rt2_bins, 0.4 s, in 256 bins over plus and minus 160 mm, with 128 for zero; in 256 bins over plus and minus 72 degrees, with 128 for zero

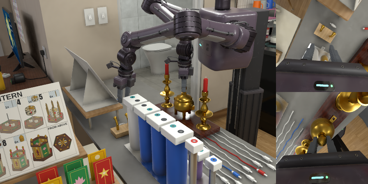R 244 13 191, 0 0 -100, -41 -91 0, 26. L 567 87 211, 12 -12 -98, -71 -71 0, 44. Base. Camera 665 1242 733, -13 -91 -39, -98 17 -5

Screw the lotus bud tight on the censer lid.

0 128 128 128 128 128 45 255 128 128 128 128 128 128 153 128 128 128
